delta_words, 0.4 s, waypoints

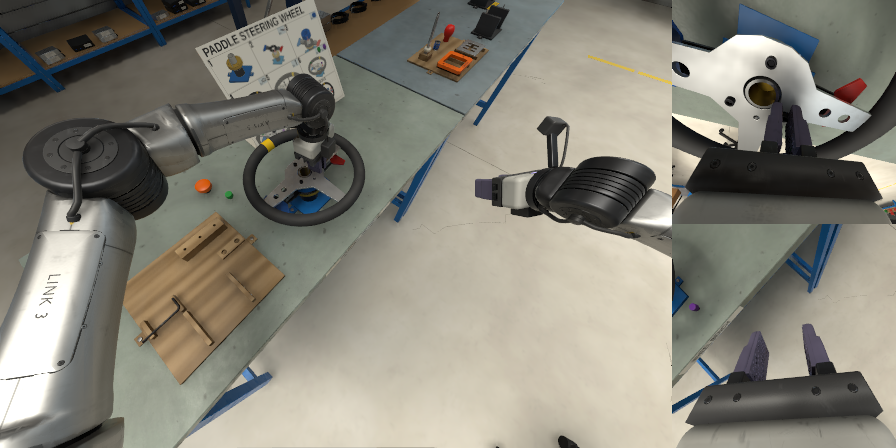R 329 382 284, -13 76 63, 98 0 21, 44. L -49 449 403, 0 100 0, 51 0 86, 9. Base. Head 0 63. Camera 565, 0 89 45, 100 0 0

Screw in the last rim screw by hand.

R right 0 cw 1 L right 0 cw 55 close 9 B500500500 E498500
